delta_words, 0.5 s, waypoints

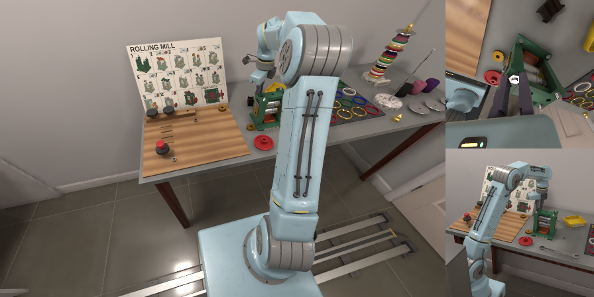R 157 396 644, 0 100 0, 55 0 83, 16. Base. Camera 556, 0 78 63, 100 0 0

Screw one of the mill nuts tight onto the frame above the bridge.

R right 4 near 6 cw 54 close 16 B500500500
